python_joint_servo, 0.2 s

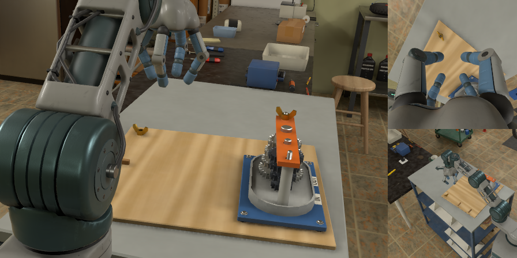R joints 8 -2 43 42 -2 96 98, 708 -69 160, -1 0 -100, -19 -98 0, 59, tips 0 -39 157, 39 0 157, 0 39 157, -39 0 157. Torso joints 580. Base. Camera -221 -210 436, 92 8 -39, 11 -99 5
arm.servo_j([0.138, -0.038, 0.751, 0.725, -0.043, 1.670, 1.705])
arm.gripper.move(0.059)
arm.move_thumb(0.000, -0.039, 0.157)
arm.move_index(0.039, 0.000, 0.157)
arm.move_middle(0.000, 0.039, 0.157)
arm.move_ring(-0.039, 0.000, 0.157)
torso.move(0.580)
base.move(0.000, 0.000, 0.000)

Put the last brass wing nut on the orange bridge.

arm.servo_j([0.084, -0.046, 0.802, 0.752, -0.035, 1.592, 1.811])
arm.move_index(0.038, 0.000, 0.157)
arm.move_middle(0.000, 0.040, 0.157)
